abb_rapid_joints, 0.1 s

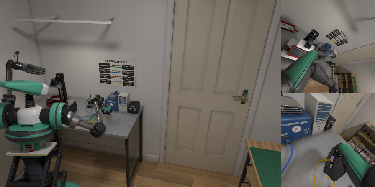R joints 19 55 4 113 23 -102 91, 496 -474 60, 21 8 -98, 19 -98 -4, 2, tips 18 34 107, 19 56 109, 6 45 63, -10 43 56, -22 42 51. L joints 95 22 -12 107 90 -98 116, 403 31 548, -24 -96 -15, -89 16 43, 96, tips 15 12 123, 21 -106 124, 4 -106 125, -13 -107 122, -28 -104 102. Torso joints 172. Base. Camera -1251 -783 1097, 91 -1 -42, -1 -100 0
T_ROB_R: MoveAbsJ [19.1,55.1,3.8,113.3,23.4,-102.2,90.6], vmax, fine, tool0;
T_ROB_R: g_MoveTo 2.0;
T_ROB_R: Set_thumb [18.1,33.7,106.5];
T_ROB_R: Set_index [18.7,56.3,108.7];
T_ROB_R: Set_middle [6.1,45.2,62.9];
T_ROB_R: Set_ring [-10.0,43.1,56.2];
T_ROB_R: Set_little [-22.1,41.7,51.5];
T_ROB_L: MoveAbsJ [94.6,21.9,-11.8,107.2,90.0,-97.8,115.8], vmax, fine, tool0;
T_ROB_L: g_MoveTo 96.0;
T_ROB_L: Set_thumb [15.1,12.0,123.1];
T_ROB_L: Set_index [21.1,-105.7,124.2];
T_ROB_L: Set_middle [4.0,-106.2,125.3];
T_ROB_L: Set_ring [-12.5,-106.9,121.5];
T_ROB_L: Set_little [-28.1,-104.4,102.2];
Set_torso [171.7];
Set_base [0.0,0.0,0.0];

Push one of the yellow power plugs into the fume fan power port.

T_ROB_R: MoveAbsJ [21.8,54.3,2.8,106.1,18.7,-99.4,95.3], vmax, fine, tool0;
T_ROB_R: g_MoveTo 0.0;
T_ROB_R: Set_thumb [18.2,42.2,102.1];
T_ROB_R: Set_index [20.4,46.8,103.2];
T_ROB_R: Set_middle [6.1,44.4,63.0];
T_ROB_R: Set_ring [-10.0,43.2,55.8];
T_ROB_R: Set_little [-22.1,41.7,50.5];
T_ROB_L: Set_index [21.1,-105.6,124.2];
Set_base [-0.1,0.1,0.0];
